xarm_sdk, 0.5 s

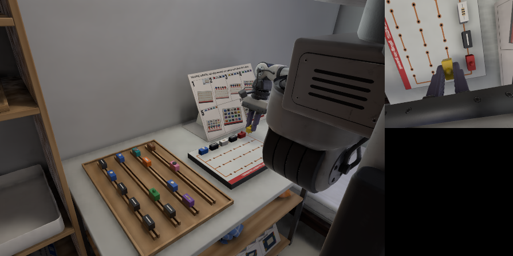R 627 -379 95, 0 20 -98, 100 1 0, 17. Base. Camera 96 345 522, 70 -56 -45, -61 -79 2
arm.set_servo_cartesian([627.1, -379.1, 94.7, -179.9, -11.6, 90.5])
arm.set_gripper_position(130)
base.move(0.0, 0.0, 0.0)

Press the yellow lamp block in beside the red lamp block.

arm.set_servo_cartesian([625.3, -388.7, 63.7, -179.8, -11.3, 89.8])
arm.set_gripper_position(0)
base.move(-0.2, -0.2, 0.0)
